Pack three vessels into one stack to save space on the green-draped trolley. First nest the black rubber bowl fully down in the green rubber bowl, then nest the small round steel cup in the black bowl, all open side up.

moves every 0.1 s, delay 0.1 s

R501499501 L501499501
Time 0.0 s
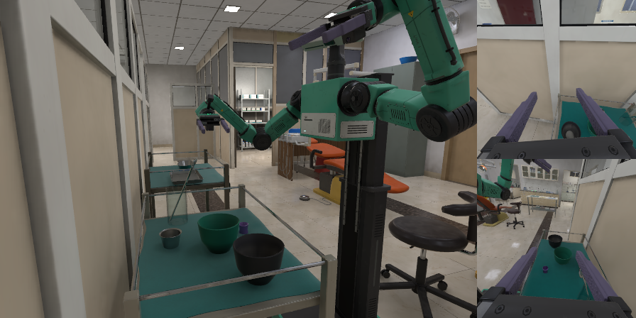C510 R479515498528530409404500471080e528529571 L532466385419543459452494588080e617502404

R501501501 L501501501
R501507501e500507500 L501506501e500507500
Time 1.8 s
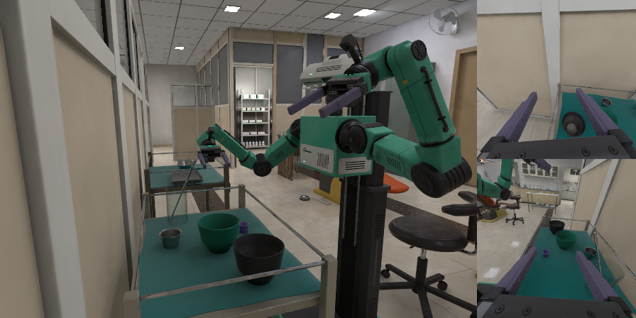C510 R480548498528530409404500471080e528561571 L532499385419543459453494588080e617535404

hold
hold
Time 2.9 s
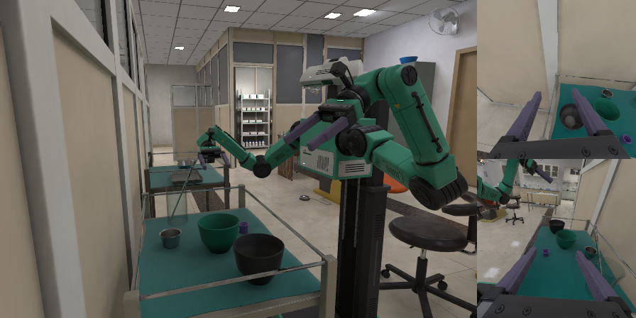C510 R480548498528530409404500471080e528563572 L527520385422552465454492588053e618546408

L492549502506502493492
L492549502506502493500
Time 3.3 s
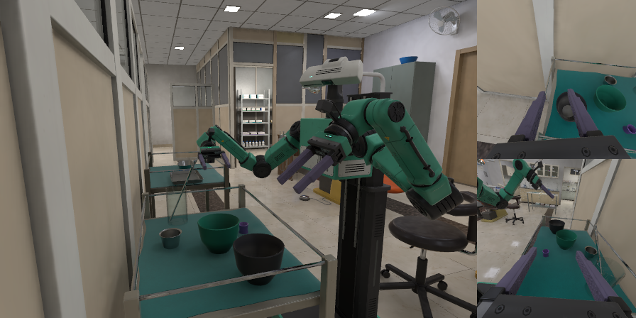C510 R480548498528530409404500471080e528563572 L523542386427562472456489589037e620553412

L494543502505502494497
L496533502504502496500
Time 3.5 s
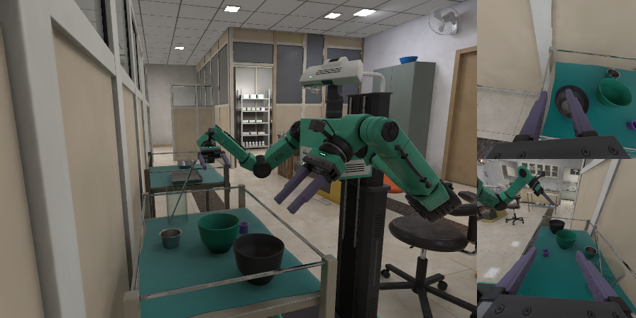C510 R480548498528530409404500471080e528563572 L522549386429566474456487589037e621554413

L498520502502501498500
L500509502501500499500
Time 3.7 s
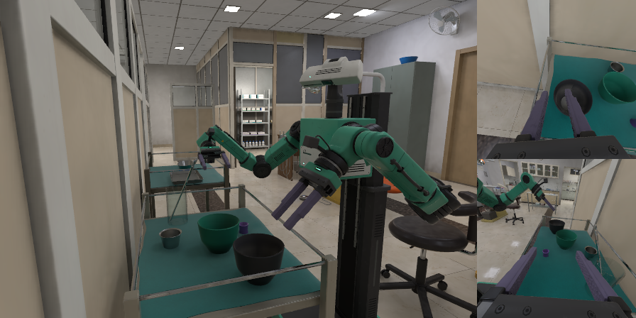C510 R480548498528530409404500471080e528563572 L520557386431569478457486589034e621555414

hold
hold
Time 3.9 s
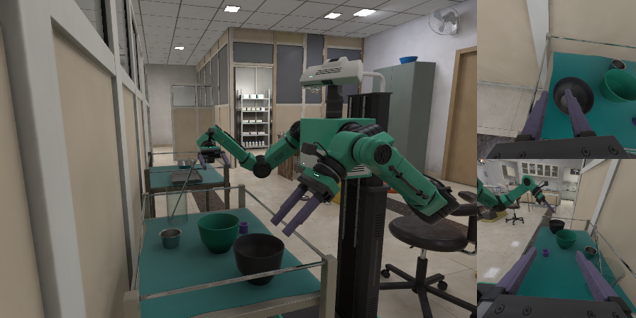C510 R480548498528530409404500471080e528563572 L520560386432570478457486589034e621555414

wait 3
L501498501
L501497501
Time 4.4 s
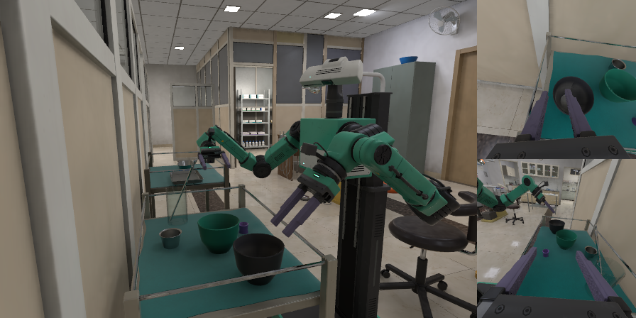C510 R480548498528530409404500471080e528563572 L520560386432570478457486589034e621555414

hold
hold
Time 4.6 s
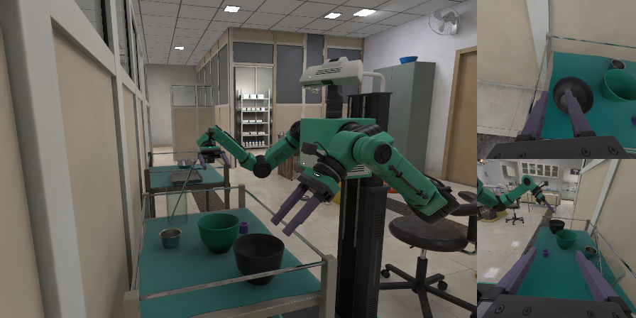C510 R480548498528530409404500471080e528563572 L520560386432570478457486589034e621555414

hold
L499508500500500500497
L496517498500500500494
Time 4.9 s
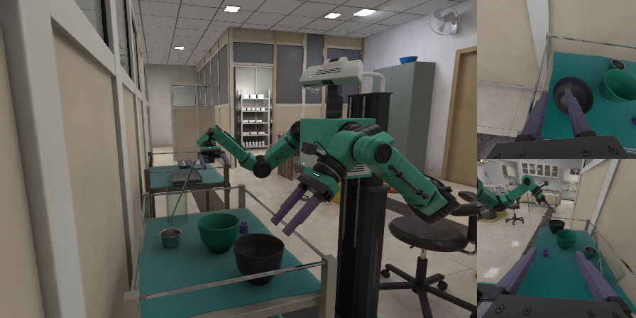C510 R480548498528530409404500471080e528563572 L520560386432570478457486589034e621556414

L492528496
L488535494
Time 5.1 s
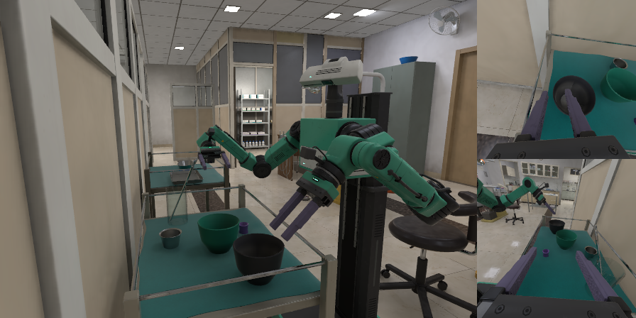C510 R480548498528530409404500471080e528563572 L519563386432570479457485589033e621556415

L489531495
L492520497
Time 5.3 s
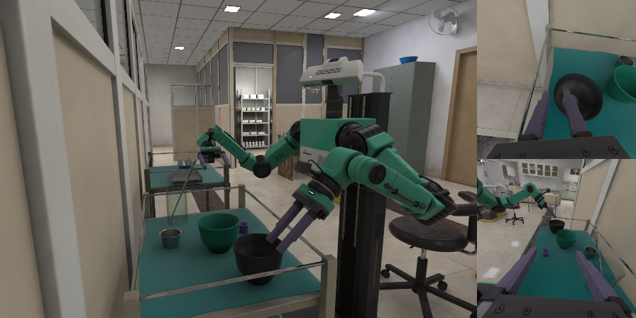C510 R480548498528530409404500471080e528563572 L516571384432570479457485589028e621558415

L496509500
hold
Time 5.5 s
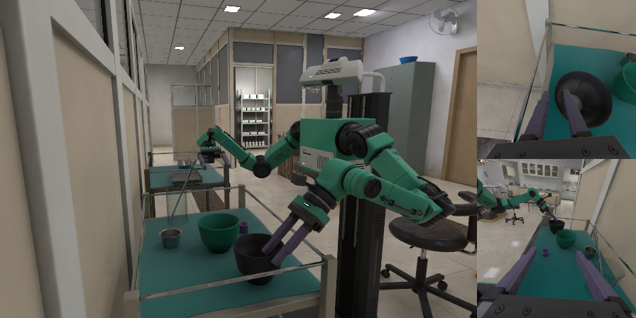C510 R479548498528530409404500471080e528563572 L514577383432570479457485589028e620559416

L501499501
L501499500500500500472
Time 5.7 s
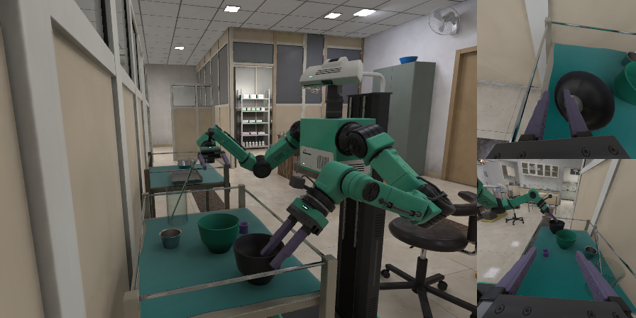C510 R480548498528530409404500471080e528563572 L514577384432570478457486589028e620559416

hold
hold
